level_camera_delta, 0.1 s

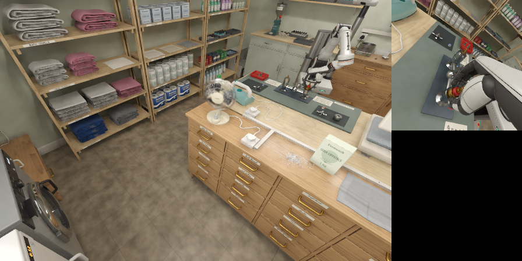R 937 679 1325, 1 100 0, -56 0 83, 34, tips 21 38 176, 34 94 178, 9 94 178, -14 58 90, -31 56 81. Base. Camera 1662, 2 66 75, 100 -2 0

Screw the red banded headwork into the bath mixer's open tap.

R501498500499449501499t500500500i500500500m500500500r500500502l501500502 B500500500
